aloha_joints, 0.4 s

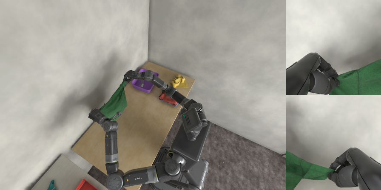R joints 60 33 -23 97 38 -66 15, 641 -224 437, 57 14 -81, 78 20 59, 0, tips 15 43 124, 21 56 126, 3 44 124, -13 47 121, -28 49 109. L joints 81 42 -59 100 35 -61 48, 636 167 447, 58 -10 -81, -79 13 -59, 0, tips 15 -39 125, 20 -52 126, 6 -50 127, -12 -47 121, -28 -49 109. Torso joints 346. Base. Camera 76 456 1383, 30 -52 -80, -87 -50 0
[1.415, 0.729, -1.031, 1.740, 0.611, -1.067, 0.831, 0.00, 0.015, -0.039, 0.125, 0.020, -0.052, 0.126, 0.006, -0.050, 0.127, -0.012, -0.047, 0.121, -0.028, -0.049, 0.109, 1.046, 0.571, -0.399, 1.685, 0.665, -1.156, 0.261, 0.00, 0.015, 0.043, 0.124, 0.021, 0.056, 0.126, 0.003, 0.044, 0.124, -0.013, 0.047, 0.121, -0.028, 0.049, 0.109, 0.346, 0.000, 0.000, 0.000]

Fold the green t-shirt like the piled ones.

[1.442, 0.703, -1.052, 1.575, 0.652, -0.949, 0.749, 0.00, 0.019, -0.072, 0.108, 0.019, -0.034, 0.117, 0.005, -0.039, 0.121, -0.012, -0.047, 0.121, -0.028, -0.050, 0.109, 1.095, 0.503, -0.431, 1.538, 0.626, -1.075, 0.225, 0.00, 0.019, 0.075, 0.107, 0.019, 0.034, 0.116, 0.005, 0.038, 0.120, -0.013, 0.047, 0.121, -0.028, 0.049, 0.109, 0.346, 0.000, 0.000, 0.000]
